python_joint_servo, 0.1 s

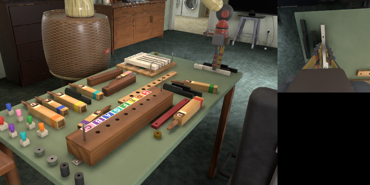R joints -7 63 19 45 0 52 22, 816 92 34, 1 0 -100, -27 -96 0, 12. Torso joints 265. Base. Camera 853 -1209 468, -31 84 -44, 93 36 3
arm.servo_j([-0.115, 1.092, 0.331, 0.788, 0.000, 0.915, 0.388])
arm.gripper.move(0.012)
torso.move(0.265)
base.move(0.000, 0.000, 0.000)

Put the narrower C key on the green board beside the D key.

arm.servo_j([-0.115, 1.093, 0.328, 0.786, 0.000, 0.920, 0.388])
arm.gripper.move(0.007)
